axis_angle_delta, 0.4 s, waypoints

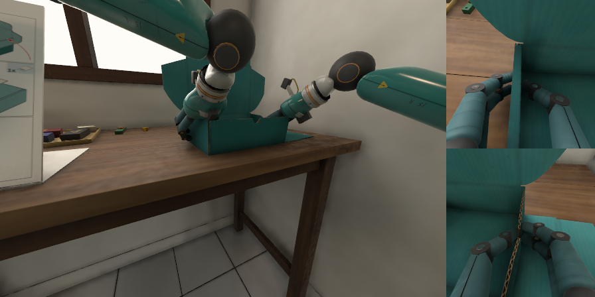R 596 -308 38, 78 29 -55, 37 -93 2, 2, tips 0 -11 145, 12 10 146, -12 7 146. L 578 -81 33, 75 13 -65, 18 -98 1, 9, tips 0 8 144, 12 -18 147, -12 -18 147. Base. Head -18 16. Camera 177 -29 101, 91 -30 -27, -31 -95 0

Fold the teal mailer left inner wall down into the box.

right position: 0.1 -0.1 3.3; rotation: 0.17 -0.98 -0.08 0.6; gripper: 2.7; thumb: 0.0 -1.2 0.0; index: 0.0 1.3 0.1; middle: 0.0 1.5 0.1
left position: 0.0 0.6 -0.3; rotation: 0.13 -0.97 -0.19 3.1; gripper: 0.0; thumb: 0.0 -0.6 -0.3; index: 0.0 0.8 -0.3; middle: 0.0 0.8 -0.3
base: 0.0 0.0 0.0
